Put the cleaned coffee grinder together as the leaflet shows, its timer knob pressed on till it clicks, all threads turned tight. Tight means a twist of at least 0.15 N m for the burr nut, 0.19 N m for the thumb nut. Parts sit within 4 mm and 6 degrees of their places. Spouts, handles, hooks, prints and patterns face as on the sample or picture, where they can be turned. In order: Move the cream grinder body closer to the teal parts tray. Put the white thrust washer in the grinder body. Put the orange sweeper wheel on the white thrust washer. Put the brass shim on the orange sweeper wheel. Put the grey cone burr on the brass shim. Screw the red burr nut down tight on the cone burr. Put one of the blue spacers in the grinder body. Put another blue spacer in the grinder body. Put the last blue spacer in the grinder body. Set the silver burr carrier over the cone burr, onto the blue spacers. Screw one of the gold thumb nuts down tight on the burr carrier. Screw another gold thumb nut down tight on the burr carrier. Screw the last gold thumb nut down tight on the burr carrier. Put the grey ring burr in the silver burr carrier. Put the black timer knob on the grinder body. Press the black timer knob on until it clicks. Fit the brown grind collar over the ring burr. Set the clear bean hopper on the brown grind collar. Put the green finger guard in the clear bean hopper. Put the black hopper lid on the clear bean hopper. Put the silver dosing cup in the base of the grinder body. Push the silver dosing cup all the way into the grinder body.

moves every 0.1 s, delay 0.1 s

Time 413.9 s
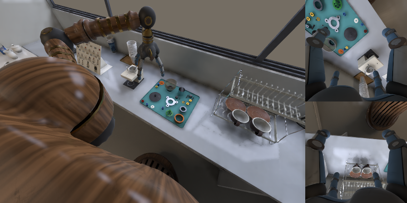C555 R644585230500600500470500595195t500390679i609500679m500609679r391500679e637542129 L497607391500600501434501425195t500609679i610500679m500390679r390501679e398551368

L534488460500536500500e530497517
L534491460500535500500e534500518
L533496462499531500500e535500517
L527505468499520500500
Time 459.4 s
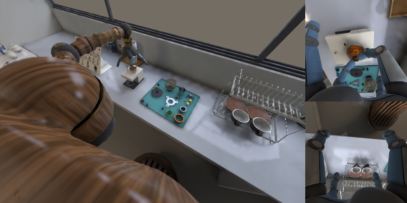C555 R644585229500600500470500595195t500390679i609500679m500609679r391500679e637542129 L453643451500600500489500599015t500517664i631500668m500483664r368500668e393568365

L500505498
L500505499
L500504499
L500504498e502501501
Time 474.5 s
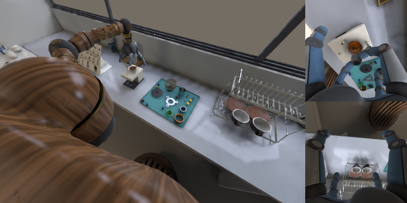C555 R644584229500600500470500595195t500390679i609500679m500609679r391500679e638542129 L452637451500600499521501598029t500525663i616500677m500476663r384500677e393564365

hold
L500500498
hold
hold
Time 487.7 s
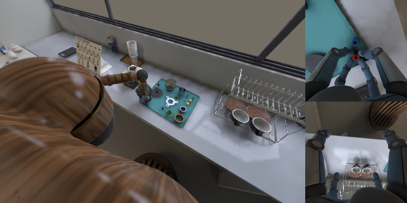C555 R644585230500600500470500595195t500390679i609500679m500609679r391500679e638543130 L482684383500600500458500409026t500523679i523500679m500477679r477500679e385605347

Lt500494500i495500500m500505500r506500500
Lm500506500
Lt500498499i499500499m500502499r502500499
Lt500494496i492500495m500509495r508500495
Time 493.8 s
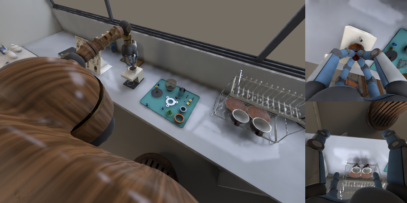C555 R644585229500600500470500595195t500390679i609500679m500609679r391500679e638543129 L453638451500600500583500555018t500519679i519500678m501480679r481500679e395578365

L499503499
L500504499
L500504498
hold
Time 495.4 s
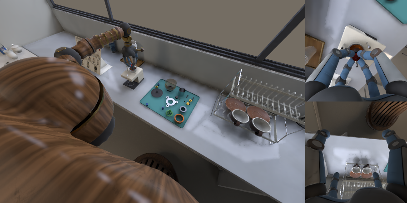C555 R644585230500600500470500595195t500390679i609500679m500609679r391500679e638543130 L452641451500600501549501413018t500518678i519500678m499480678r481500678e393572365

L500502499499546500500e502498501
L500502499500545500500i484501491m501519489r518499490
L500502499500546500500
L500501499500546500500
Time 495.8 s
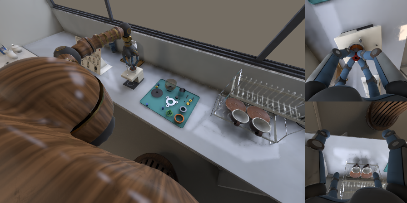C555 R644585230500600500470500595195t500390679i609500679m500609679r391500679e638543129 L452641451500600500480500402018t500519678i519500678m500481678r481500678e393571365

L500502499500547500500
L500502499500547500500
L500501499500547500500e501498501
L500501499500547500500
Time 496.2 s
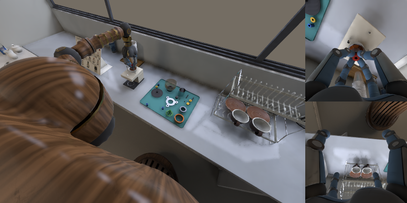C555 R644585230500600500470500595195t500390679i609500679m500609679r391500679e638543129 L452641451500600501421500439018t500519678i519500678m500481678r481500678e393571365

L500502499500547500500e501497501
L500502499500547500500
L500501499500547500500
L501501499500547500500e503497503
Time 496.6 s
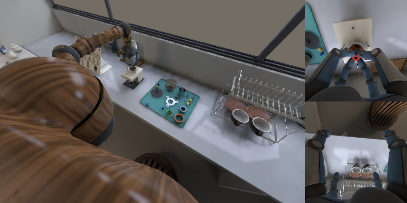C555 R644585230500600500470500595195t500390679i609500679m500609679r391500679e638543130 L452641451500600500400500506018t500519678i519501678m500481678r481500678e393570365

L501502499500547500500
L500501499500548500500
L500501499500548500500e501498500
L500502499500547500500
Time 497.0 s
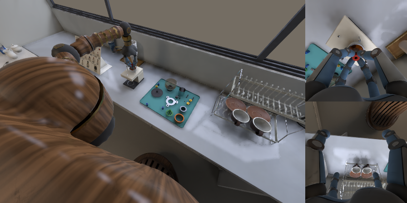C555 R644584230500600500470500595195t500390679i609500679m500609679r391500679e638542129 L452640451500600500430500571018t500519678i520501678m501481678r481500678e393568365

L500502498500547500500i483499491m499519489r517501491
L500501498500547500500e501497501
L500502499500546500500t500490495i487499494m499515493r513500494
L500502499500546500500t500496498i496500498m500505498r505500498
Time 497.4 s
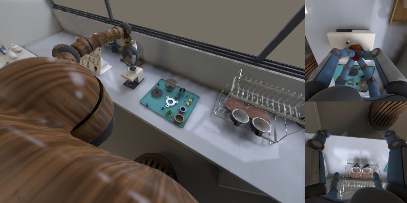C555 R644585230500600500470500595195t500390679i609500679m500609679r391500679e638543129 L453641451500600500494500600018t500519678i519500678m500481678r481500678e393567365

L500501498500546500500t500501500i500501500m501500500r500499500e501499501
L500502498500533500500t500501500i501501500m501499500r499500500
L500502499500514500500t500502499i501500499m500498499r498500499
Lt500502499i502500499m500498499r498500499
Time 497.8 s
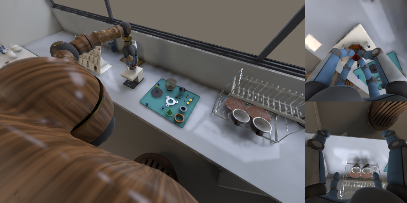C555 R644584230500600500470500595195t500390679i609500679m500609679r391500679e638542130 L453640451500600500548500588022t500521679i522501679m501479679r480500679e393566365

Lt500504500i504500500m500496500r496500500
L500498499501499500500i504500500m500496500
L499498499501485500500i502500500r497500500
L499498498500466500500t500501500r498500500e501501500
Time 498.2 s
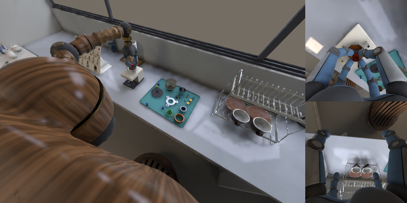C555 R644584229500600500470500595195t500390679i609500679m500609679r391500679e638542129 L453640451500600500545500589030t500525678i525500678m501475678r476500678e393566365

L500499498500456499500i500500501
L500499499500454500500r499500501e503501502
L500500499500454500500t500501501m499500501
L500499499500454500500r499500500e501501500
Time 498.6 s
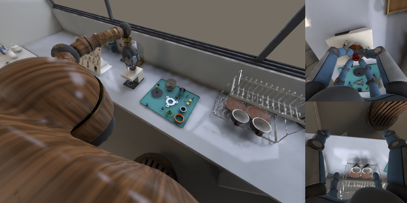C555 R644585229500600500470500595195t500390679i609500679m500609679r391500679e638543129 L453641451500600500480500598032t500525678i526500679m501474678r474500679e393568365

L499499498500453500500
L500498499500453500500e503502502
L500499499500454500500i501500500
L500499499500454500500e503502502
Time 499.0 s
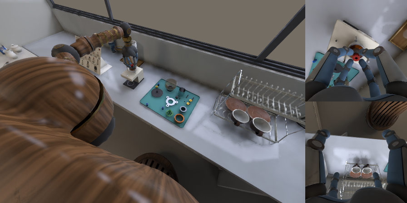C555 R644585229500600500470500595195t500390679i609500679m500609679r391500679e638543129 L453641451500600500420500560033t500526679i526500679m500474679r474500679e393569365

L500499499500454500500
L500499499500454500500e502501501
L500499499500453500500
L499498499500453500500e502502501
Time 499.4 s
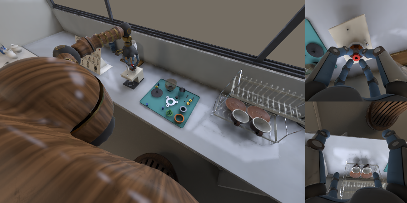C555 R644585229500600500470500595195t500390679i609500679m500609679r391500679e638543129 L453641451500600500400500493033t500526679i527500679m500474679r474500679e393570365

L499499499500454499500
L499499498500454500500e501503500
L500500498500454500500
L500499499500454500500e502501501
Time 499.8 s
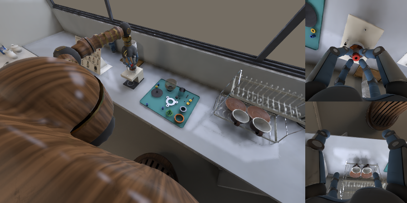C555 R644585229500600500470500595195t500390679i609500679m500609679r391500679e638543129 L452641451500600500430500429033t500526679i527500679m500474679r474500679e393571365

L500499499500453500500
L500498499500453500500
L500499499500454500500e502505500
L499499499500454500500
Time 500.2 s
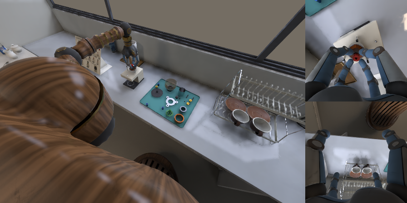C555 R644585229500600500470500595195t500390679i609500679m500609679r391500679e638543129 L453641451500600500494500400033t500526679i527500679m500474679r474500679e394573365

L499499499500454500500e502502501
L500500499501454500500
L500499498501453500500e501505500
L500499498500453499500
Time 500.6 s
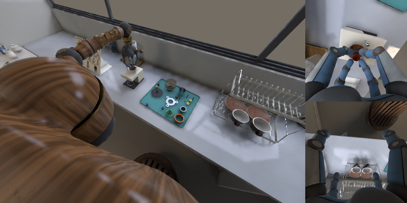C555 R644585229500600500470500595195t500390679i609500679m500609679r391500679e638543129 L453641451500600500561500421033t500526679i527500679m500474679r474500679e394575365

L500498499500454499500e502503501
L500499499500454500500
L499499499500454500500e503503502
L500499499500454500500t500497499i498500500m500502499r501500500
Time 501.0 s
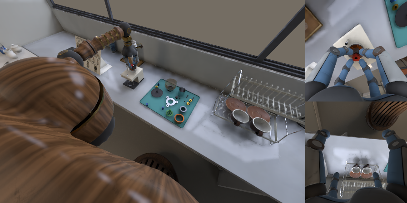C555 R644585229500600500470500595195t500390679i609500679m500609679r391500679e638543129 L453641451500600500598500481033t500526679i527500679m500474679r474500679e394576365

L499498499500454500500t500494499i495500500m500506499r504500500
L500499498500453500500m500505500
L500500498500464500500t500496500i495500500m500504500r505500500
L500499499501484500500t500496500i495500500m500505500r505500500
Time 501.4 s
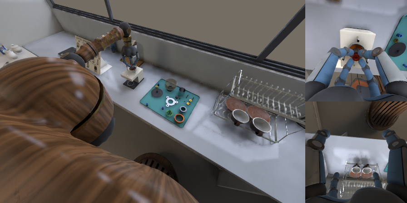C555 R644585229500600500470500595195t500390679i609500679m500609679r391500679e638543129 L453641451500600500587500549023t500521679i523500679m500478679r477500679e395580364

Lt500501500i494500500m500500499r505500500
L500499499500500500500i500500499r502500500
Lt500494497i492500495m500509496r507500496
Lt500489495i485500491m500516493r514500492
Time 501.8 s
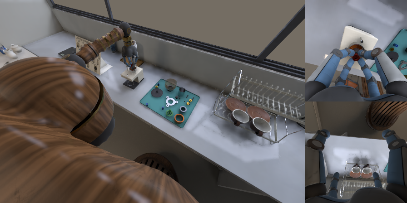C555 R644585229500600500470500595195t500390679i609500679m500609679r391500679e638543129 L453641451500600500583500556023t500521679i521500680m500478679r480500680e395581364

L500499499500511500500t500488494i482500490m500518491r516500490e500490502
L500499498500530500500t500491496i486500493m500514493r513500493e497476502
L499499498500543500500i485500492m500516492r514500493e498479502
L499499498500546500500t500489494i483500490m500518490r515500491
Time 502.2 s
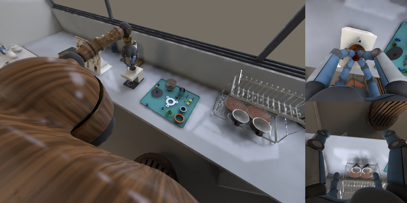C555 R644585229500600500470500595195t500390679i609500679m500609679r391500679e638543129 L453641451500600500596500528019t500519678i520500679m500480679r481500678e394574365

L499499499500546500500t500487493i480500489m500520489r518500490e500496500
L499499499500547500500
L499499499500547500500e501495501
L499499499500546500500r517499490
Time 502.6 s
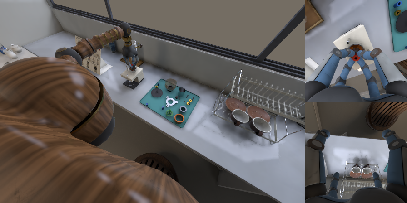C555 R644585229500600500470500595195t500390679i609500679m500609679r391500679e638543129 L452641451500600500591500457018t500519678i519500678m499481678r481500678e393572365

L499499499500546500500e501496501
L499499499500547500500
L499499499500547500500e502497502
L499499499500546500500
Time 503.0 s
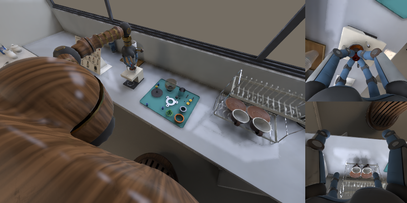C555 R644584229500600500470500595195t500390679i609500679m500609679r391500679e637543129 L452641451500600500540500408018t500519678i519501678m499481678r481500678e393570365

L499499499500546500500e502496502
L499499499500547500500
L499499499500547500500
L499499499500546500500e502498501
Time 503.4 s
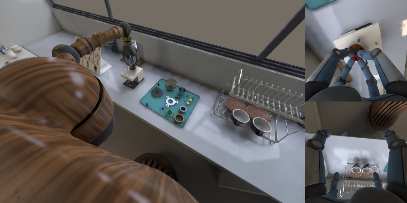C555 R644584229500600500470500595195t500390679i609500679m500609679r391500679e637542129 L452641451500600500469500405018t500518678i519501679m500481678r481500678e393569365

L500499500500546500500
L500499500501546500500e502496502
L500499499501547500500
L500499499500547501500e502498501
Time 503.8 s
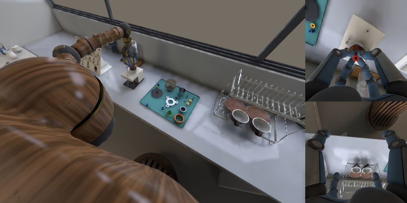C555 R644585229500600500470500595195t500390679i609500679m500609679r391500679e638543129 L452641451500600500414500448018t500518678i519501679m500481679r481500678e393569365

L500499500500546501500
L500499499500546500500e503497503
L500499499500547500500i481499490m500520488r516500491
L500499499500547500500e501498500
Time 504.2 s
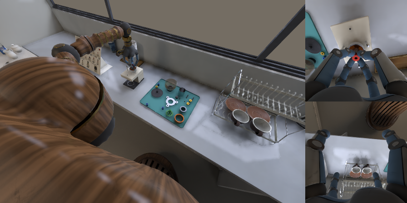C555 R644584229500600500470500595195t500390679i609500679m500609679r391500679e638542129 L452641451500600500402500518018t500518678i519500679m500481679r481500678e393567365

L500499499500546500500
L500499499500546500500e501499500
L500499499501547500500
L500499499500547500500e501499500
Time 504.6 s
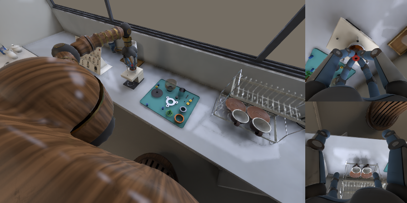C555 R644585229500600500470500595195t500390679i609500679m500609679r391500679e638543129 L452642451500600500438500578018t500519678i519500679m499481678r481500678e393568365

L500499499500546500500
L500499499500546500500i482500490m501519489r515499492e502497502
L500499499500547500500t500494497i491500495m500510495r507499496
L500499499500547500500t500501500i499500500m499500500r500501500e501499500
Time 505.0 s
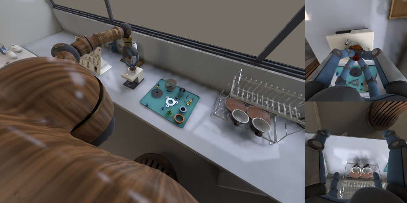C555 R644584229500600500470500595195t500390679i609500679m500609679r391500679e638543129 L453641451499600500505500600018t500518678i519500679m499480678r481500678e393566365

L500499499500539499500i501500500m500499500r499500500
L500500498500520499500t500502500i501500500m500499500r499500500
L500500498500505500500i502500499m501499499r498500499
Lt500503499i503500499m501497499r497500499
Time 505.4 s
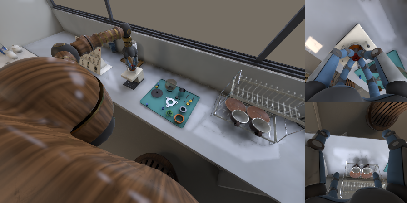C555 R644586229500600500470500595195t500390679i609500679m500609679r391500679e638543129 L453642451500600500548500588023t500521679i522500679m499478679r479501679e393567365

Lt500505500i505500499m501495500r495500500
L499498499501498500500i504500500m500496500r496499501
L499498499501482500500e500498500
L499499499500463500500m500499500
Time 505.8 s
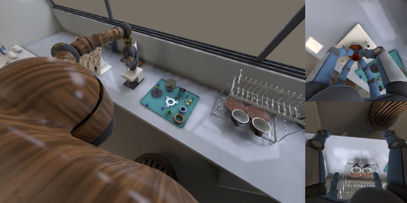C555 R644586229500600500470500595195t500390679i609500679m500609679r391500679e638543129 L452642451500600501544500590032t500526679i526500678m500474678r475500679e393567365

L500499498500455500500e502502501
L500499499500454500500
L500499499500454500500e502501501
L500500499500453499500
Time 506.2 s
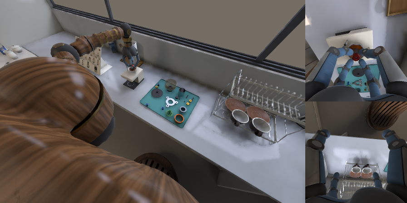C555 R644586229500600500470500595195t500390679i609500679m500609679r391500679e638543129 L452642451500600500477500597033t500526679i526500679m500474678r474500679e393568365

L500499499500453500500e501500500
L499499498500454500500
L500498499500454500500e502502501
L500499499500453500500e502501501
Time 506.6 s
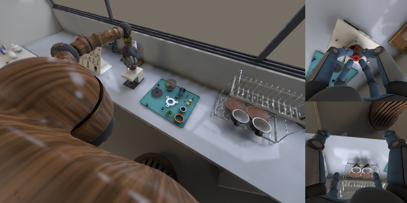C555 R644585229500600500470500595195t500390679i609500679m500609679r391500679e638543129 L452641451500600500418500558033t500526679i526500679m500474678r474500679e393568365

L500499499500454500500
L500499499500454500500e502501501
L500499498500454500500
L500499498500454500500e502502501
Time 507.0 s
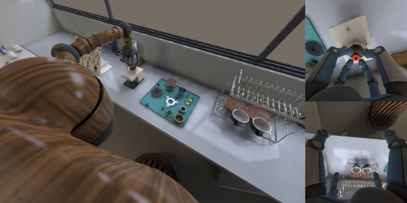C555 R644585229500600500470500595195t500390679i609500679m500609679r391500679e638543129 L452641451500600500401500490033t500526679i526500679m500474678r474500679e393568365

L499499499500453499500
L499499499500453499500e502501502
L499500499500454500500
L500498499500454500500
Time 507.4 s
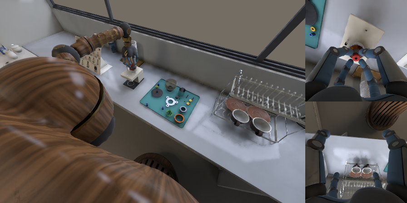C555 R644584229500600500470500595195t500390679i609500679m500609679r391500679e638542129 L452641451500600500432500426033t500526679i526500679m500474678r474500679e393568365

L500499499500454500500e503501502
L500499499500454500500
L500499499500453500500
L500499499500453500500e503503502
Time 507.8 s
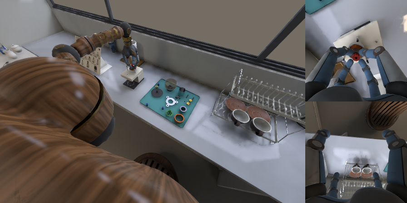C555 R644584229500600500470500595195t500390679i609500679m500609679r391500679e638543129 L452641451500600500497500400033t500526679i526500679m500474678r474500679e393570365

L499499499500454500500
L499499498501454500500e501501501
L499499498501454500500
L500499498500454499500
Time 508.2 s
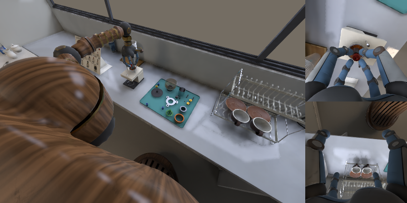C555 R644584229500600500470500595195t500390679i609500679m500609679r391500679e638542129 L452641451499600500564501423033t500526679i526500679m500474678r474500679e393571365

L500500499500453499500e502503501
L500499500500453500500
L500498499500454500500
L500499498500454500500t500497500i498500500m500502500r503500500e502504501
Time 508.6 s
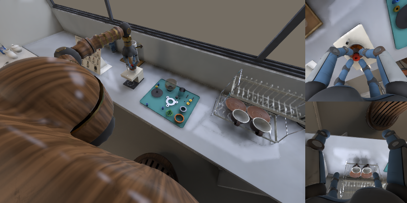C555 R644585229500600500470500595195t500390679i609500679m500609679r391500679e638543129 L453641451500600500599500485033t500526679i526500679m500474678r474500679e394573365

L499499498500454500500t500495500i496500500m500504500r505500500
L499499499501454500500t500495500i495500500r505500500e502505501
L500499499501468500500t500495500i495500500m500504500r505500500
L500499499500487500500t500495500i495500500m500504500r505500500
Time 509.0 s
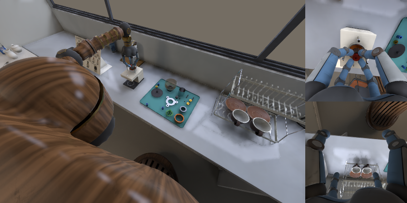C555 R644585229500600500470500595195t500390679i609500679m500609679r391500679e638543129 L452641451500600500586500551025t500522679i523500679m500477678r478500679e393575365

Lt500500499i495500500m500504501r500500499
Lt500498499i498500499m500501500r503500499
L499500499500501500500t500493496i491500495m500508495r510501495
L500499499500515500500t500489495i487500492m500513492r516501492
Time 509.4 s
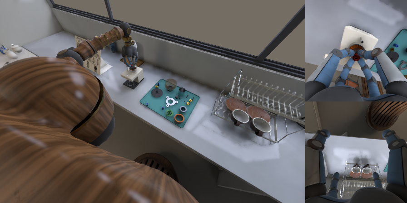C555 R644585229500600500470500595195t500390679i609500679m500609679r391500679e638543129 L452641451500600500583500555022t500520679i520500679m500479679r479500679e394575365

L500499498500534500500i487500493e501496501
L500499498500544500500t500490495i486501493m501513493r516500492
L499498498500546500500t500489495i484501492m501515492r517500491e501493502
L499498498500547500500t500487493i483501490m500517490r519500489
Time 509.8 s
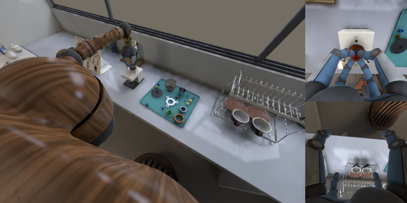C555 R644585229500600500470500595195t500390679i609500679m500609679r391500679e638543129 L453642451500600500600500507019t500519679i520500679m500480678r481500679e393573365

L499499499500547500500i481500489r519501489e501495501
L499499499500546500500m499517490
L499498499501546500500
L499498499500547500500e502496502
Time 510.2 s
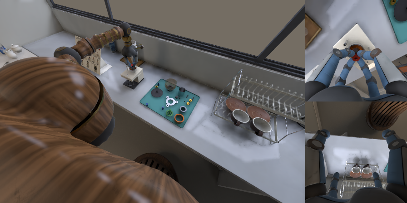C555 R644584229500600500470500595195t500390679i609500679m500609679r391500679e637543129 L452641451500600500579500439019t500519679i519500678m500480678r481500679e393572365

L499498499500547500500
L499499499500546500500e502495502
L499499499500546500500
L499498499500547500500
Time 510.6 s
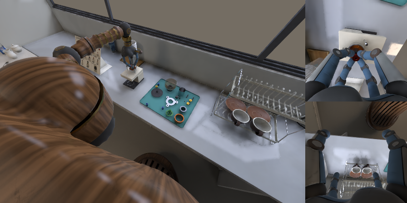C555 R644584229500600500470500595195t500390679i609500679m500609679r391500679e637542129 L452641451500600500520500402019t500519679i519500678m500480678r481500679e393570365

L500498499501547500500e502497502
L500499499501546500500
L499498499500546500500e502497501
L499498499500546501500
